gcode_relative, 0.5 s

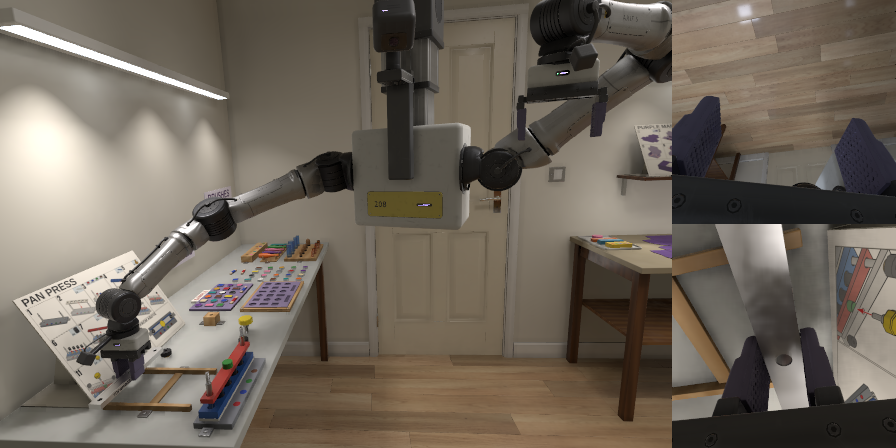R 564 -551 830, 0 0 -100, 34 -94 0, 28. L 342 336 1348, 0 0 -100, 0 -100 0, 94. Base. Camera 1069 288 1333, -88 -44 -19, -44 90 -5

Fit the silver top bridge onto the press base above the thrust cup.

T1 G91 G1 X-29.0 Y75.9 Z64.0 A0.0 B0.0 C0.0 S18.2
